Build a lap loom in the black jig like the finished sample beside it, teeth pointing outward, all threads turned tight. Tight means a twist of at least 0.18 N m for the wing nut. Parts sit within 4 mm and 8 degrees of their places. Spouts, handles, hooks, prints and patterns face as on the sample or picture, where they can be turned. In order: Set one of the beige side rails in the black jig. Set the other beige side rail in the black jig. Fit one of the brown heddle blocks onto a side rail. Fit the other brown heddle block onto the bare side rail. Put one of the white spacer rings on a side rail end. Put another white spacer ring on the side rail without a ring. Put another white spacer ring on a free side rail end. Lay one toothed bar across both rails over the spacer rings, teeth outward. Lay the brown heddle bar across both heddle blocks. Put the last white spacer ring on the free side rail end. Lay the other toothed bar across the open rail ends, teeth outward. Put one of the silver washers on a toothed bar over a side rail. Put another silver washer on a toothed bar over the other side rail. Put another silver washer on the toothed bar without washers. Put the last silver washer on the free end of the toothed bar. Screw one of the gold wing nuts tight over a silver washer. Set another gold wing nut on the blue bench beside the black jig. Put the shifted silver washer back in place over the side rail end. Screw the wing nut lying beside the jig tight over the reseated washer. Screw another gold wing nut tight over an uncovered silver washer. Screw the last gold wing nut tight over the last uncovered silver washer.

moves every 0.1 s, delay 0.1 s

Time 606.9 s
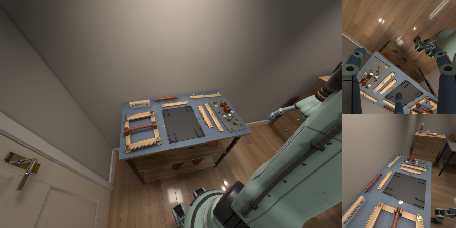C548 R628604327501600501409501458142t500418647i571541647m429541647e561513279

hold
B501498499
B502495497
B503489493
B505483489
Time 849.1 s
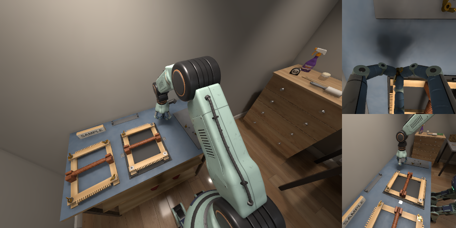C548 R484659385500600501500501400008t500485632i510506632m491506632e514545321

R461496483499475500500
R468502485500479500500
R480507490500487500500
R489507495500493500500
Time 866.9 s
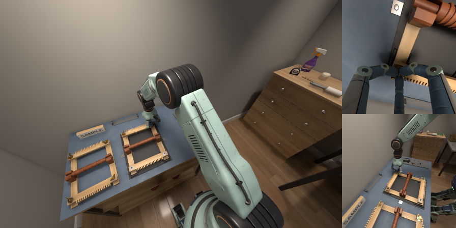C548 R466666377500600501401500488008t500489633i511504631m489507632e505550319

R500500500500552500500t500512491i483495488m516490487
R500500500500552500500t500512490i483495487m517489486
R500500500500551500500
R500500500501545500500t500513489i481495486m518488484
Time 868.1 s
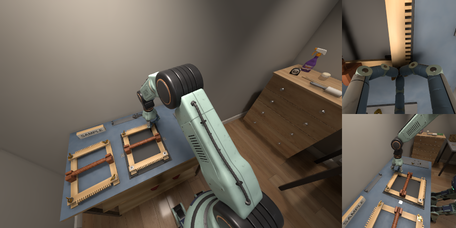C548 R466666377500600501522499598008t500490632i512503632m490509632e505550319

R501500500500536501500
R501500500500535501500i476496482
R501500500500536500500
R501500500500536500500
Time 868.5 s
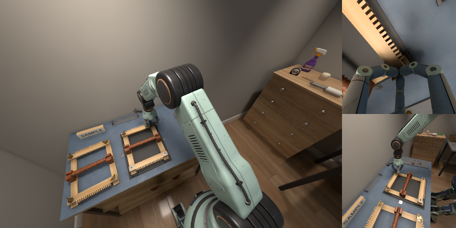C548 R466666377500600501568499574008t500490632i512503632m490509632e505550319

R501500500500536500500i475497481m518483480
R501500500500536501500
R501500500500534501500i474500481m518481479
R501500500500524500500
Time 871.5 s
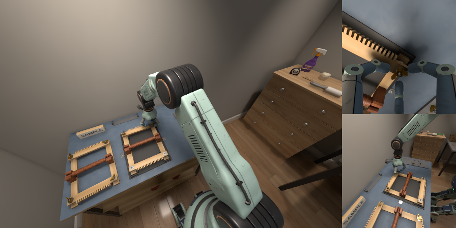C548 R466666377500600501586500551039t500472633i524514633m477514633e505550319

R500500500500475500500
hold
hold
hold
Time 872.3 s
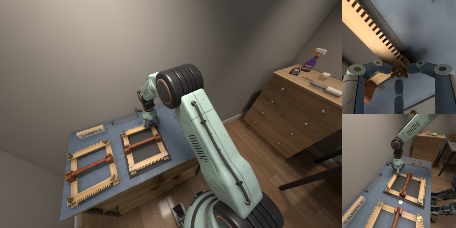C548 R466666377500600501569499572031t500477633i521512633m480512633e505550319

Rt500503500i495498500m504498500
R501500500500501500500t500503500i495498500m504498500
Rt500504500i495497500m505498500
R500500500500501500500t500504500i496497500m504498500
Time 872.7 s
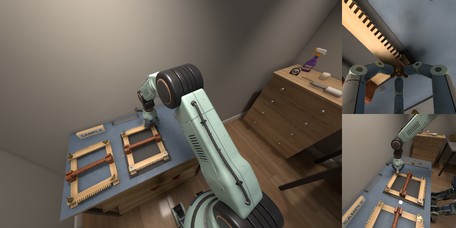C548 R466666377500600501571499570022t500480633i516509633m484509633e505550319

Rt500504500i495497500m504497500
Rt500505500i495497500m504497500
Rt500505499i495497499m504497500
R500500500500501500500t500503499i494497499m501500500
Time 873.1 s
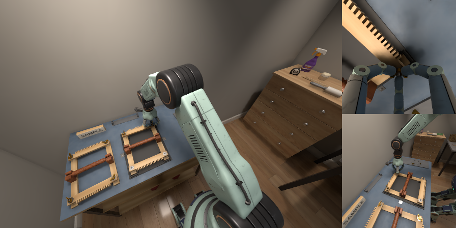C548 R466666377500600501571499570012t500485633i512506634m488507633e505550319

R500500500500502500500t500499499i494497499m500500499
R500501500500503500500t500506496i490496493m509495493
R501501500500506500500t500512492i483492485m518490486
R501501499500511500500t500517488i478489477m523487479
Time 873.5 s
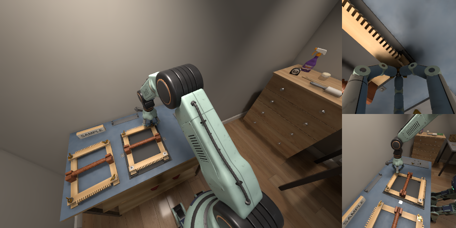C548 R466666377500600501574499567009t500487632i510504634m488506632e505550319

R500500499500520500500i478490479
R500500499500527500500
R500500500500531500500i477491479
R500501500500532500500i476492479m520485480
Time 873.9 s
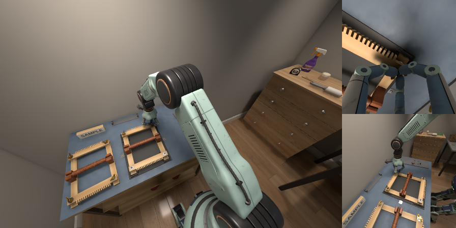C548 R466666377500600501591500541008t500488632i512502633m491508633e505550319

R500501500500532500500
R500501500500532500500t500514489i474496479m519483479
R500501501500532501500i473498479m518481480
R501500501501530501500i477504485m517479479
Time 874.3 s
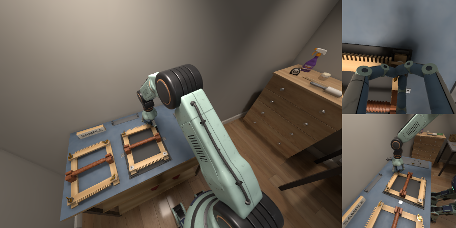C548 R466666377500600501600500495008t500490631i510495630m493512632e505550320

R502500501501521500500m515477480
R502500501500511500500i476507486m515476479
Ri476508486m514475478
R502500500501502501500i476509487m514474478
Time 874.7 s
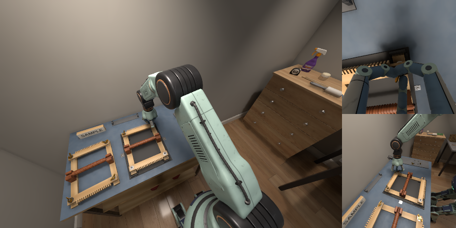C548 R466666377500600500596500470009t500490630i510493630m494513632e505550320

Ri477510487m514474477
Ri477511488m514473477
Rt500510493i481508491m513479482
Rt500503498i494501498m505493496
Rt500499500i501500500m499500500
Rt500497500i502502500m497502500
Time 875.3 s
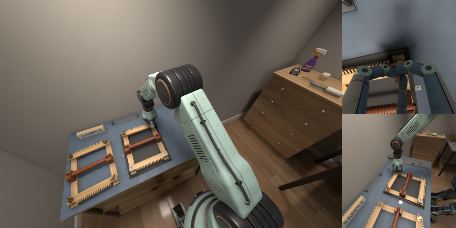C548 R466666377500600500595500470009t500490631i511493630m494513632e505550320

Rt500495500i504504500m495503500
Rt500485501i515515501m485505501
Ri516522501m486501500
Rt500490502i515524502
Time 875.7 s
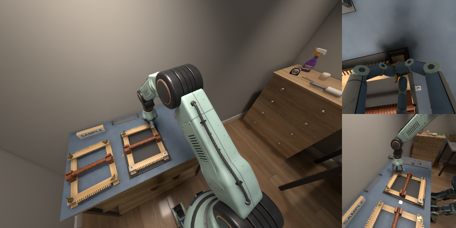C548 R466666377500600501595501469020t500483631i516495629m488516632e505550319

Rt500496500i509519501m494498500
Rt500499500i499505501
R500500501i495498501
Ri494495501m499499500
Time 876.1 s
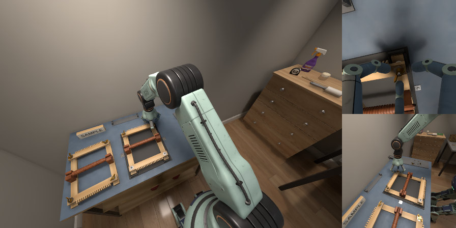C548 R466666377499600501595501469044t500473632i530518631m477514632e505550319

hold
Ri498498500
hold
hold
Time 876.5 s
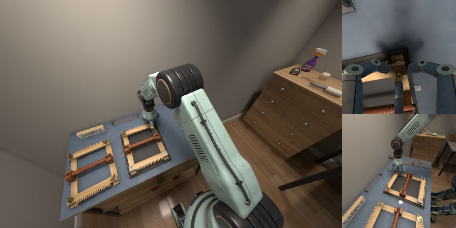C548 R466666377499600501595501469039t500473632i524513632m476514632e505550320

Rt500501499i498499499m502499499
Rt500507497i490495495m510495495
Rt500502500i497498499m503498499
Rt500508497i490494495m510494495
Rt500500501i499500501m501500501
Rt500505498i492496497m508496497
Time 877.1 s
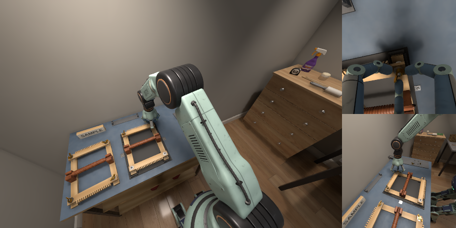C548 R466666377499600501595501469027t500478631i518510630m482510630e505550320

R500496500t500496503i506503504m494503504
R500489500i507503504
R502482500i509504505
R505478499i503502502
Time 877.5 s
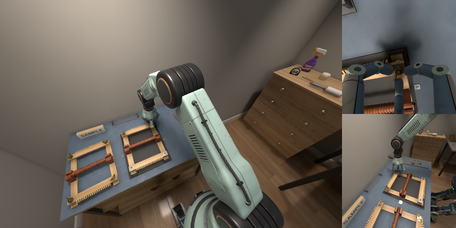C548 R466664377499600501595501469027t500478632i519511632m482510631e505549319

R515479500500498500500i500501500
R530484501500496500500i499499499
R542490501499494500500i499499499
R548495501499493499500
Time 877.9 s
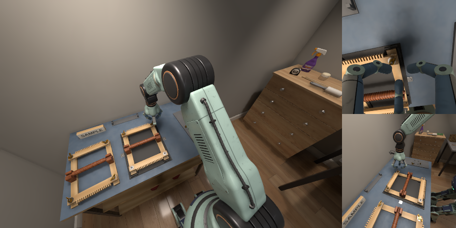C548 R474655377499600502596501472033t500476633i522513633m479512632e511542316

R551499501500493499500
R552500501500493500500
R552500501500493500500
R551501501500493499500
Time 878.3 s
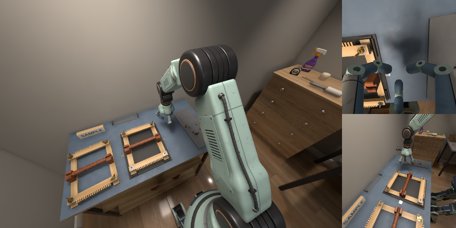C548 R495654378499600501598501482032t500476633i521512633m479512632e521536315

R551505501499493499500
R549509501500494500500
R542515501500495500500
R531521501500496499500
